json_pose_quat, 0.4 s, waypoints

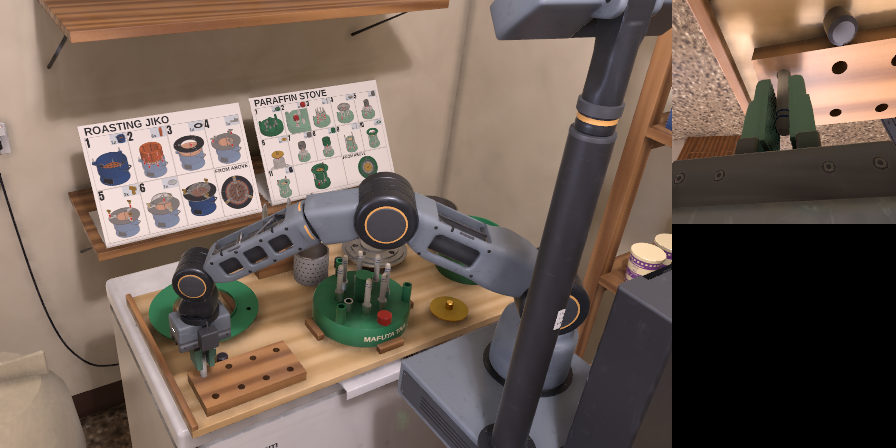R 384 493 82, 0 0 -100, 0 -100 0, 12. Base. Camera -493 789 925, 72 -47 -52, -52 -85 5
{"arm": {"position": [0.384, 0.493, 0.082], "rotation": [0.000, -1.000, -0.002, -0.001], "gripper": 0.012}, "base": [0.000, 0.000, 0.000]}

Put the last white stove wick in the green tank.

{"arm": {"position": [0.384, 0.486, 0.121], "gripper": 0.007}}
